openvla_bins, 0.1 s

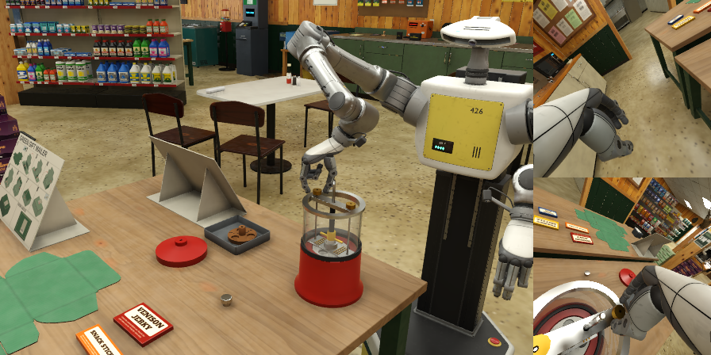R 139 31 1266, 1 93 37, -100 -3 9, 19, tips 14 26 134, 16 75 135, 7 47 80, -11 44 71. L 515 237 992, 0 93 37, 50 -32 80, 30, tips 15 -27 134, 25 -73 135, 7 -74 135, -11 -44 71. Base. Camera 794, 0 -93 -37

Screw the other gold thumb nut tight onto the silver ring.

128 128 128 128 90 113 45 128 128 128 128 128 128 128 128 128 128 128 128 128 128 128 128 128 128 75 128 128 128 128 128 128 128 128 128 128 128 128 128 128 128
